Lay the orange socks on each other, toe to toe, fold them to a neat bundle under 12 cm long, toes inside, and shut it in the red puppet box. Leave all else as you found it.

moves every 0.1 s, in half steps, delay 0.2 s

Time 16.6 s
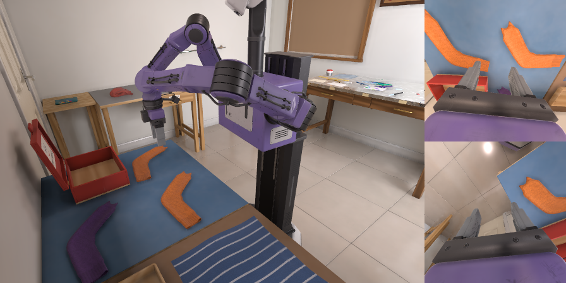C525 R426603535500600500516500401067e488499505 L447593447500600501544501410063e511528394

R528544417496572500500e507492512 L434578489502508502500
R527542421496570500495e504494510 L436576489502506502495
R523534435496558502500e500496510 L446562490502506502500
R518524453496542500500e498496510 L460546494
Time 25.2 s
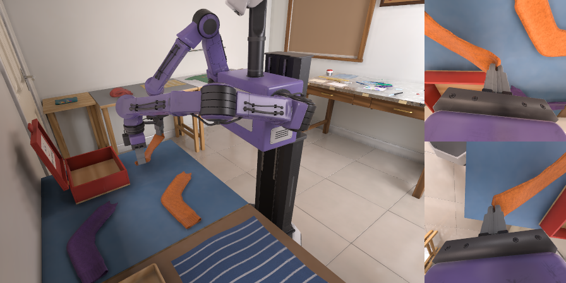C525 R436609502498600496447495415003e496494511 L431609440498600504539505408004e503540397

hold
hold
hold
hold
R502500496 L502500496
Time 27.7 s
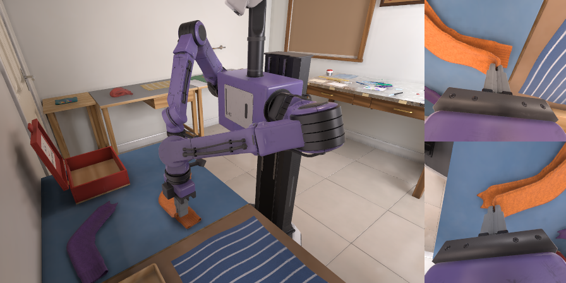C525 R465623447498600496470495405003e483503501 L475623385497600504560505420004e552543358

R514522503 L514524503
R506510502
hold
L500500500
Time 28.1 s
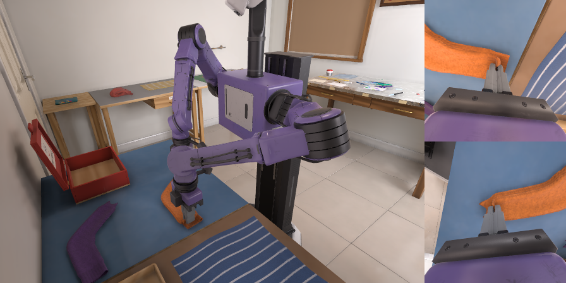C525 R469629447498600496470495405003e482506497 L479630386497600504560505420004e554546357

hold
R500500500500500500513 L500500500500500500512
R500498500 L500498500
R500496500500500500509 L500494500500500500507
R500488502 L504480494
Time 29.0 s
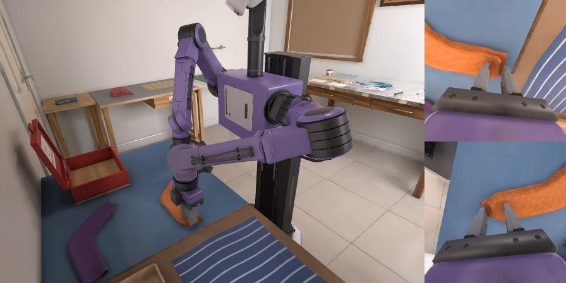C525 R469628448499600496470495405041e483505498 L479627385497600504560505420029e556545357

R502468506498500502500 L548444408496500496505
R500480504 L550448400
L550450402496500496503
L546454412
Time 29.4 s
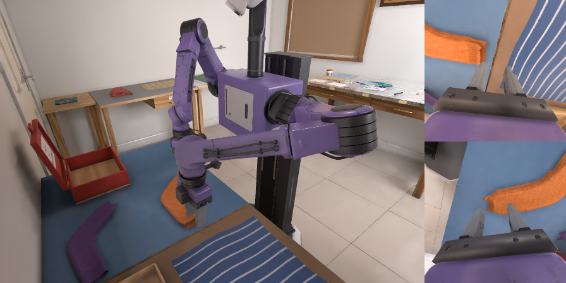C525 R470621449498600494470494405051e484501503 L486616372498600502560503420039e568544357

L539464428
R500500500 L524478455
L511490478
L502496494498500498500
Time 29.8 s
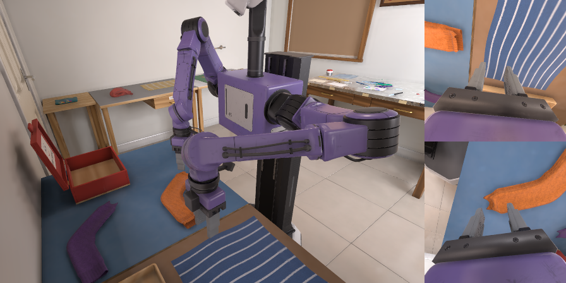C525 R470620449498600494470493405051e485500504 L495608357499600501560502420042e579546357

hold
hold
R504520502
R508540502500502500500
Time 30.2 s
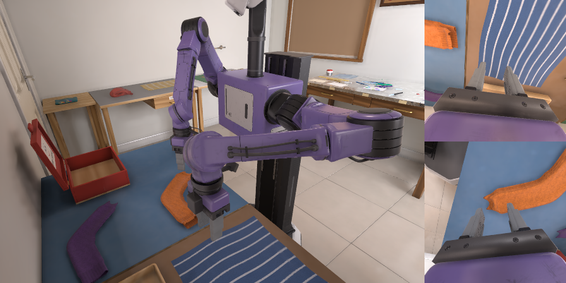C525 R470620449498600494470493405051e485500504 L496607354500600500560501420042e580547357

R508558502
R506556500
R502542500e483522477
R500526500500500500497
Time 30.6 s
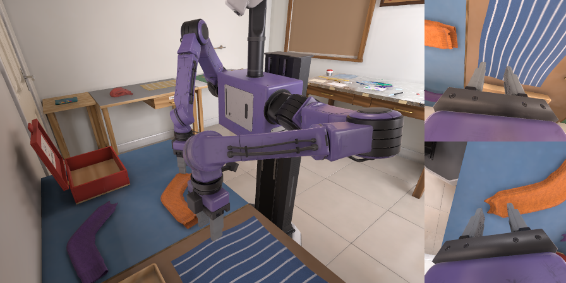C525 R471626449498600494469493405051e485503500 L496607354500600500560500420042e580547357

R498510494496500500500
R494504490494500502483
R493502484490500504500
R493502482488500503490
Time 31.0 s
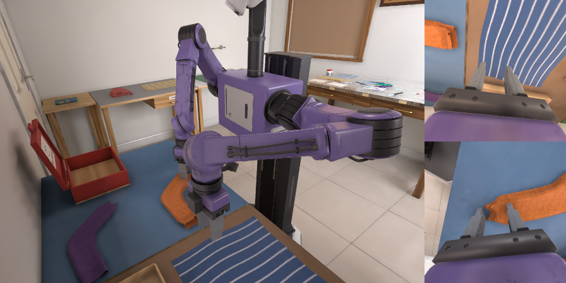C525 R471631449498600494469493405048e482506497 L496607354500600500560500420042e580546357

R495500482490500504490
R495500484492500504493
R497500486496500502490
R496500492498500500493
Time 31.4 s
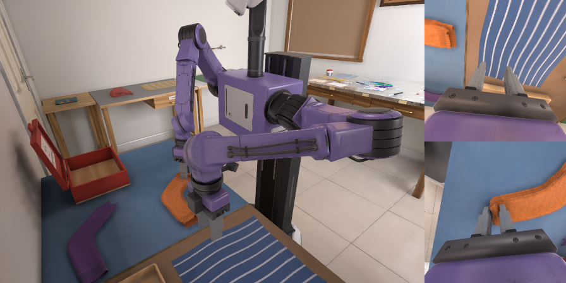C525 R470631446496599487469487406021e483506497 L496607354500600500560500420042e580546357

R498500498498500500494
Re492502504
hold
hold
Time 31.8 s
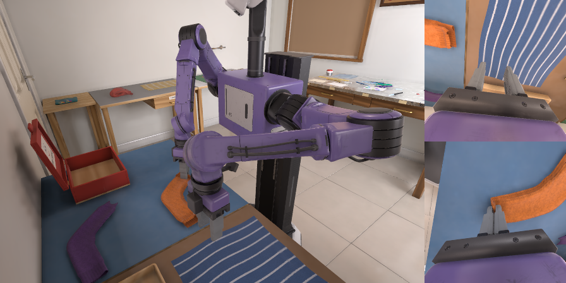C525 R469631444495599485469485406005e483506496 L496607354500600500560500420042e580547357

R500502500500500500490
hold
hold
Re482504507
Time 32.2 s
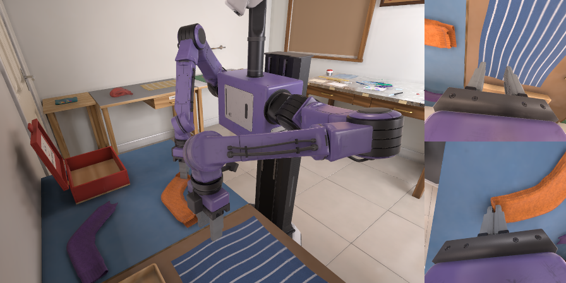C525 R469631444495599485469484406004e482506497 L496607354500600500560500420042e580547357

Re463508516
Re445514526
R500502502e437518529
Re431524533
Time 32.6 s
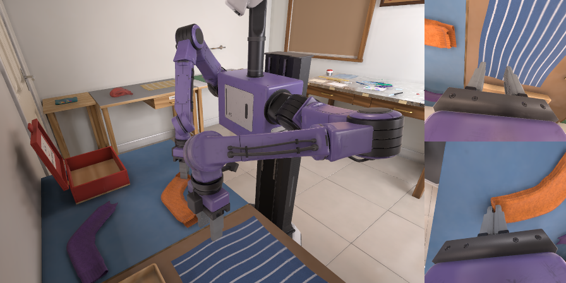C525 R469631444495599485469484406004e480506498 L496607354500600500560500420042e580547357

R500502502502500500500e424532537
Re418544542
Re414556548
Re412568550
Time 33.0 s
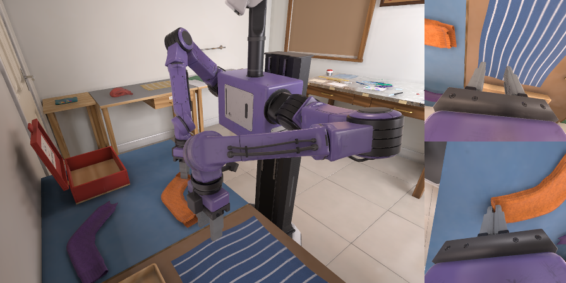C525 R469631444495599485469484406004e468510504 L496607354500600500560500420042e580546357

Re412580552
Re416592552
R496496498502500500500e432590545
R496480490508498498500e463558522
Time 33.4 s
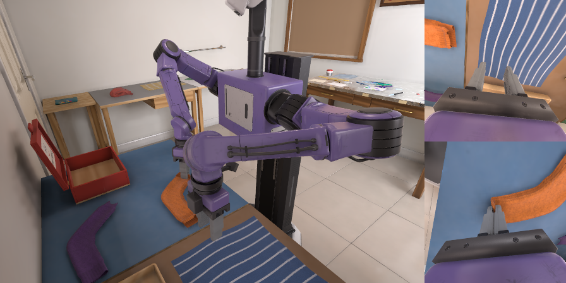C525 R470631444495599485470485406004e453521512 L496607354500600500560500420042e580547357

R497458480516492497500e492522494
R500436464522486495500e511498468
R502428450524478493500
R503434436522470495500
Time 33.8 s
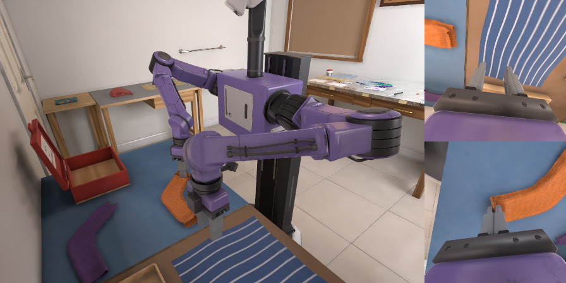C525 R469627442497600491472490405004e445532517 L496607354500600500560500420042e580547357

R503448428516462497500
R503468422510458498500e525524429
R501484422508458498500e523536431
R501502424506458500500e525544429
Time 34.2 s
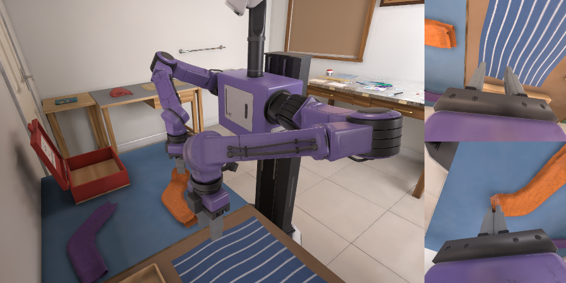C525 R469616431500600504490503401004e449531507 L496607354500600500560500420042e580546357

R499516426506458502500e531546429
R501528426504458502500e533556429
R501536430504462502500e533566435
R501542438504466502500
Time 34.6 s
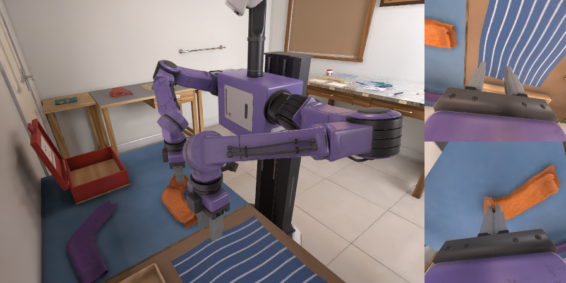C525 R470616418499600508516508402004e454538495 L496607354500600500560500420042e580546357

R498544448504470502500
R500540458502476502500
R499532470500484502500
R499518484500492502500
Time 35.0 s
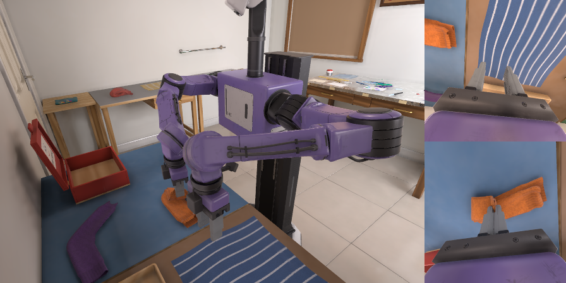C525 R470623407497599511535511407004e460549483 L496607354500600500560500420042e580547357

hold
hold
hold
R500500500
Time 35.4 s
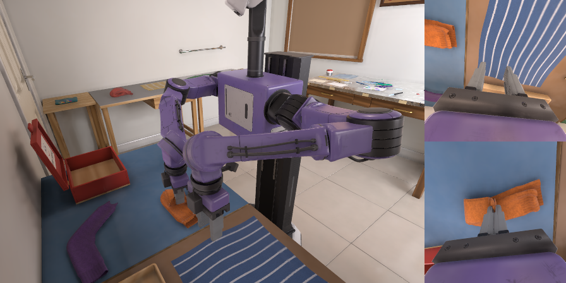C525 R470626404496599511540512409004e464553480 L496607354500600500560500420042e580547357

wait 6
R500500500500500500513
R500494500
R504480492
R504462490500498500505
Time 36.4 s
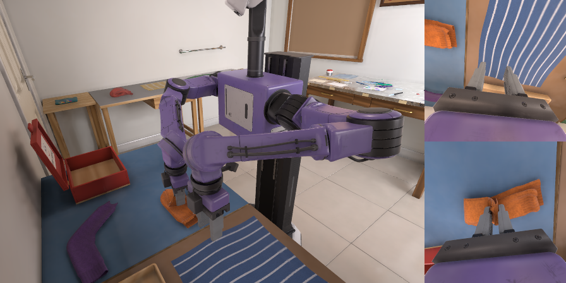C525 R470626404495599511540512409017e464553479 L496607354500600500560500420042e580547357

R496444504498494500500e489476512
R483432529498488500507
R465434561498482498500
R454444584498478498507
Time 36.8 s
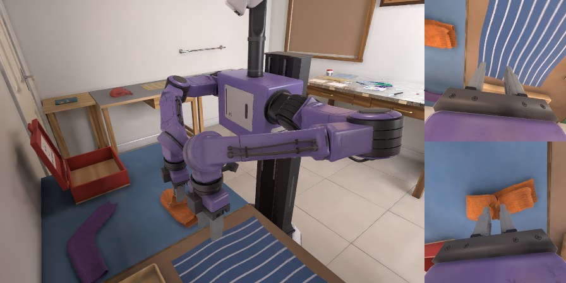C525 R470619403495599510541511410030e465551479 L496607354500600500560500420042e580546357

R446458600498476496500e423464603
R443468606498474496508e427476611
R443480610500474496500e433494613
R441490610500474498507
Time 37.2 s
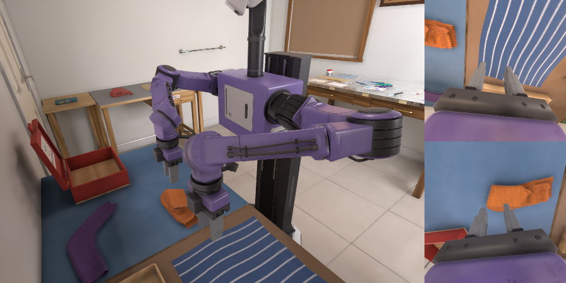C525 R462610417495600508553509416045e454542493 L496607354500600500560500420042e580546357

R441496612500474498500
R441498612498472498508e459512618
R441498612498472496500e467518623
R441500612498472496507e477522621
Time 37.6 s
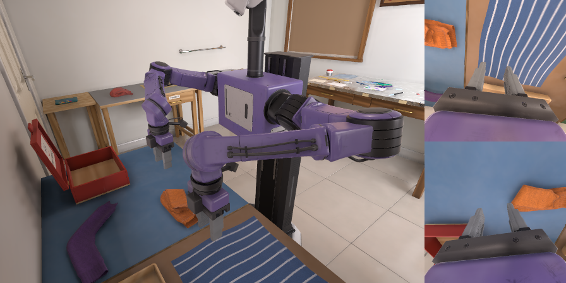C525 R452608436496600506566507425060e443541513 L496607354500600500560500420042e580547357

R441500612500474496500e487520620
R441500610500474496508e495524616 L498502504
R441500610500474498500e505522618 L489508522
R441502612500472498507e513524615 L478518547502500502500
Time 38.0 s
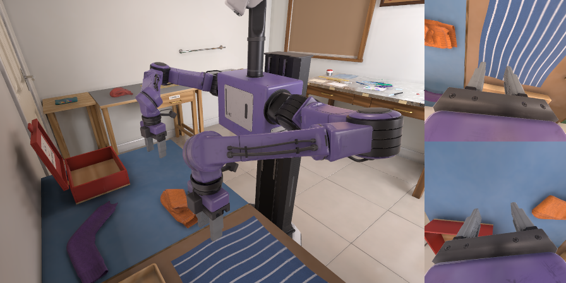C525 R442607456497600503578504437075e438544535 L496607354500600500560500420042e580547357

R441502612500472498500e519528609 L463526574504500504500
R441500612498472496508e527528607 L454532592506500504500
R441500612498474496500e534528602 L448536602506502504500
R441500610498474498504e538524592 L447536604506502504500
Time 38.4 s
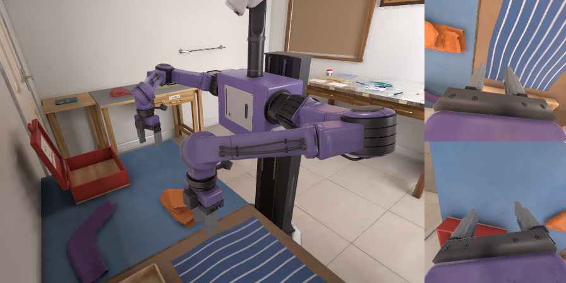C525 R431607475498600501587503451090e440549555 L492610363499600502560502420042e577545357

R450500596500478498500e535520574 L454532594506500506500
R459500578500482498500e530514555 L463526576506500506500
R476500549500488498500e519512533 L478516547
L489508522
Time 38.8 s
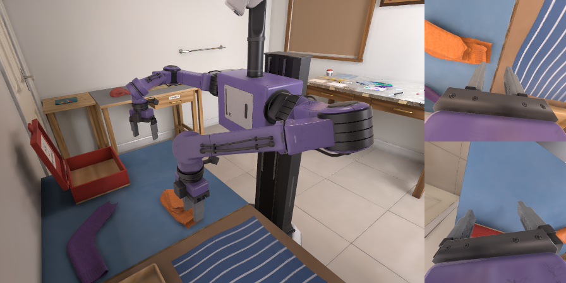C525 R421607493500600500593500464093e446553572 L483616380497600504560506420042e565543357

hold
L500500500502500500500
hold
L500500500
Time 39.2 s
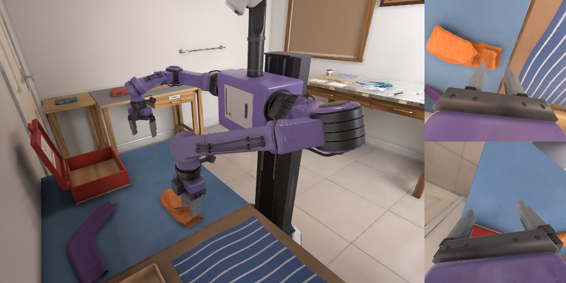C525 R419607497500600499595499468093e448555576 L481618384495600506560507420042e561542357

L500504500
L500526504
L502548506500498500500
L502568508
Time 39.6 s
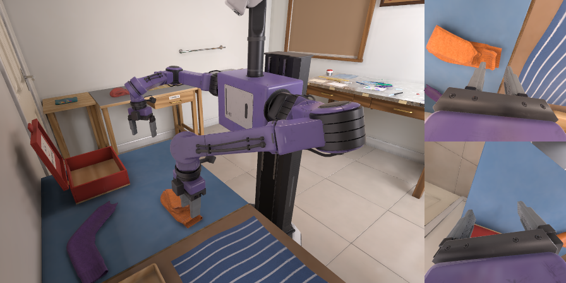C525 R419607497500600500595500468093e448555576 L481618384495600506560508420042e561543357

L502568506
L502552504
L502530502500500502497
L498512504502500502497
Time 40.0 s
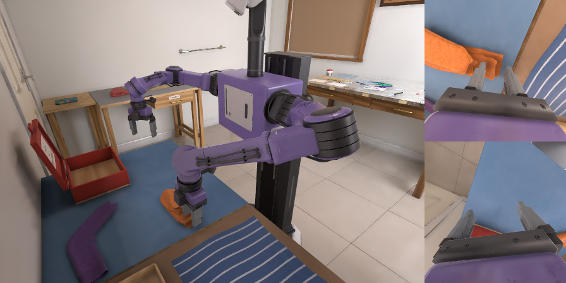C525 R419607497500600500595500468093e448555576 L481629385496600506560508421042e559545357

L496506508504500504487
R498500500 L491506512508500504500
L491506512510500506486
L489504514510500506500
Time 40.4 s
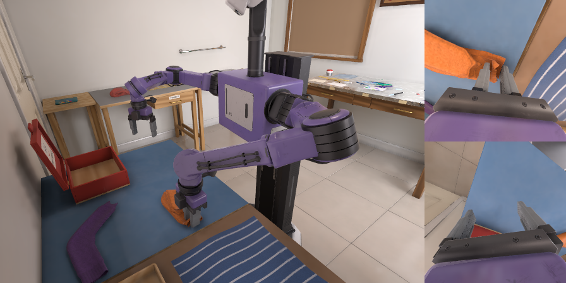C525 R419607497500600500595500468093e448555576 L481631386494600507560510421027e558547357

L491504512506500504488
L494504510
L496502506
L496486508494500494500
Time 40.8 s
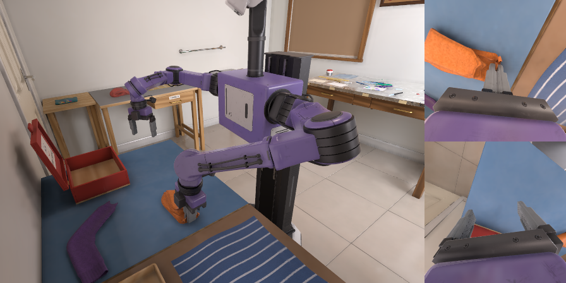C525 R419607497500600500595500468093e448555576 L479631388490599512560515421005e559548356

L493466514484502489500
L487442521475504483500
L483428531469506479500
L478428541467506475500
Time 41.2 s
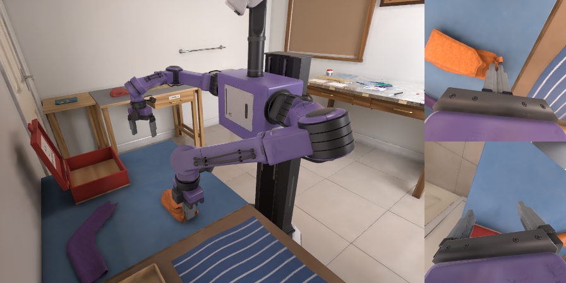C525 R419607497500600500595500468093e448555576 L478628390494600507560509420005e556546357

L474438551465508474500
L468456557465512476500
L465470563465514478500
L465490563465514478500
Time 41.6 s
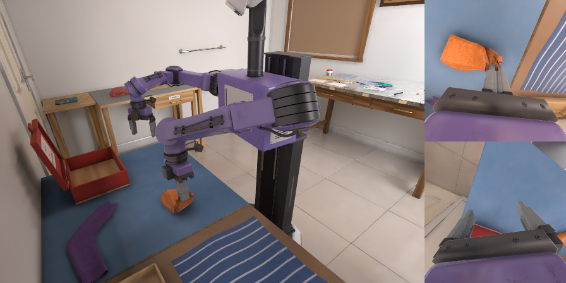C525 R419607497500600500595500468093e448555576 L474616397509599487556485419005e541534365

L465506563465514478500
L465522563465514480500
L465530561465514480500
L468536557467512485500
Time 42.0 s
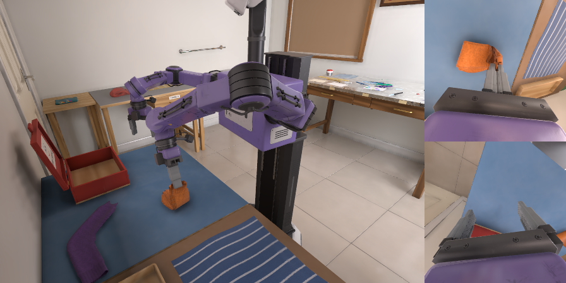C525 R419607497500600500595500468093e448555576 L468614408520592465545460420005e521527381

L472536551471510485500
L478534541476508489500
L485526529484508491500
L491516518490504496500
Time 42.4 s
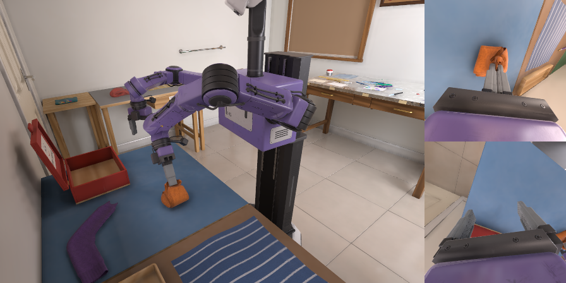C525 R419607497500600500595500468093e448555576 L462620418526581447535441427005e506531401

hold
hold
hold
hold
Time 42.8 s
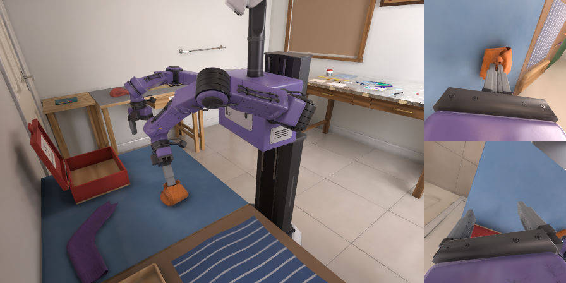C525 R419607497500600500595500468093e448555576 L461623421527577441532436430005e501534410

hold
L500500498500502500514
L500496502
L493484514
L489468526502500500503
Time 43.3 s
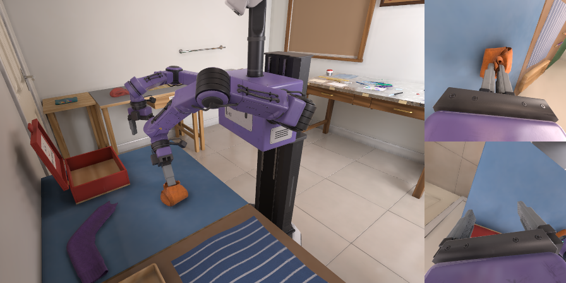C525 R419607497500600500595500468093e448555576 L461623421526577442531436430019e501534410

L495448516506500504500
R502500496 L510436490514500507505
R515498475500494500500 L530438447522498511500
R528498445502486500500 L546448416530498511505
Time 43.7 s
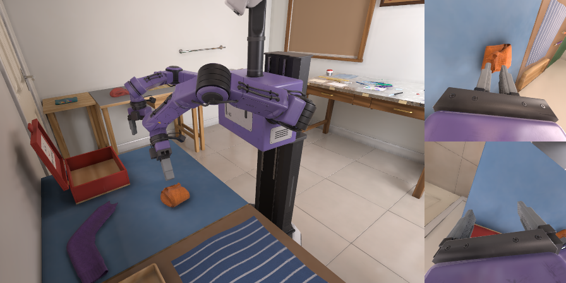C525 R419607497500600500595499468093e448555576 L459617424525578443532437429027e501532412

R544498416502476500500 L557468394531500513500
R553498396500470502500 L561482389533500513505e620492355
R559498386500468500500 L561492389533500513500
R561498383498468500500e464494398 L561496391533498513505
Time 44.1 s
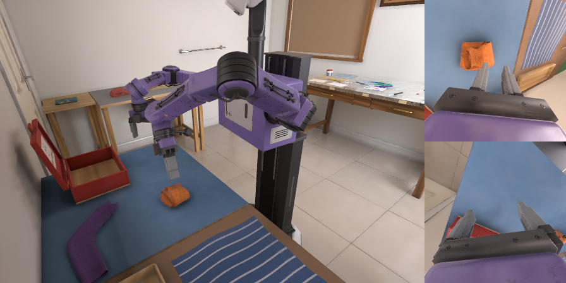C525 R424607487500600500597500477093e445553571 L467608410519588457536453419037e515523392

R561498383500468500500e471492395 L561498389533500515500
R561500385498466500500e477500389 L561498389533500515506
R561500385498466500500e485498387 L561496389533500515500
R561498385498466500500e493498386 L561496393531498513503
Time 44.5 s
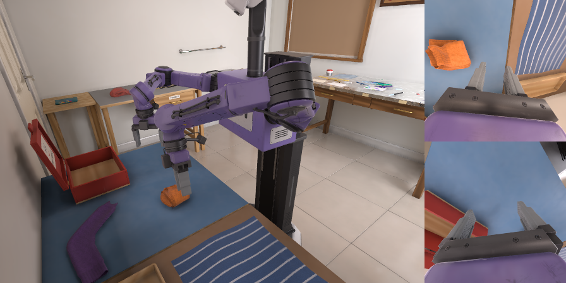C525 R435607467500600501600500497093e439551553 L478608390510597477539475412048e540526370

R559498388498468500500e501498386 L552498408528498511500
R555498394498470500500e507502390 L543500426522500509500e589524490
R555498394498470500500e515506391 L528498449514500505500e550490504
R555498392498470500500e523508387 L513498473e522478509
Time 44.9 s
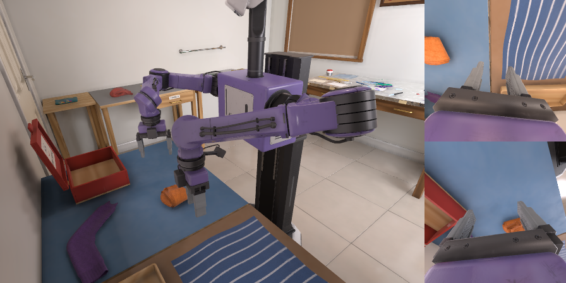C525 R445606447500600501598500517093e437551533 L488607372501600496541496409051e566536359

R559498386498468500500e533510383 Le504488504
R559498384498468500500e543508382
R555500394498470500500e547510392
R546500410498474500500e546510410
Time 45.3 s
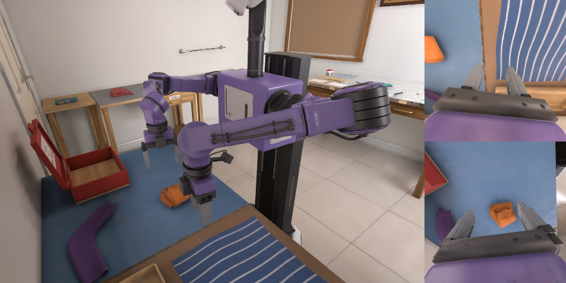C525 R455606428500600500594500535093e441552513 L490607367500600500541500409051e572535360

R531500439498482500500e532512443
hold
hold
R498500500
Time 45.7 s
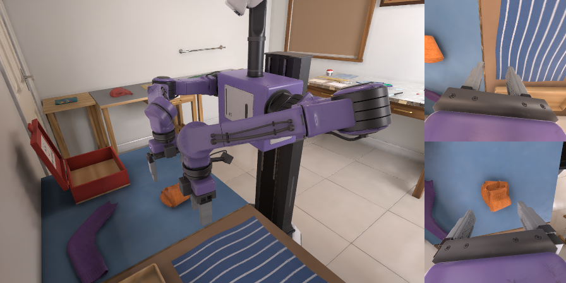C525 R463606413500600501587499549093e449553496 L490607367500600500541500409051e572535360

hold
hold
R500518502500498500500
R500546508500496500500
R500576510e492544508
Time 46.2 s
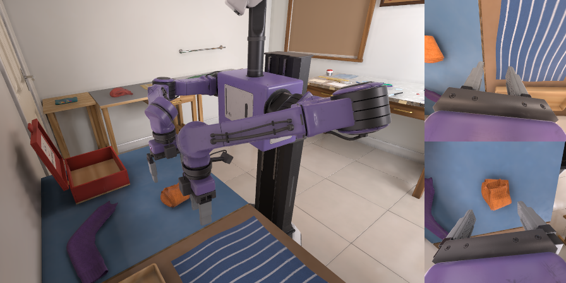C525 R463606412500600500587500549093e449554495 L490607367500600500541500409051e572534360

R500594510500496500500e492554506
R502598506500496500500e498558504 Le502496502
R502592504500498500494e500552504
R502570502e502542502
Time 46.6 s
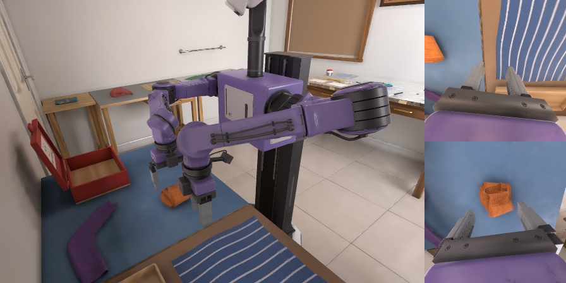C525 R463617414500600500586500551093e448560496 L490607367500600500541500409051e572535360

R500542502e502524498
R500518500
hold
R500500500
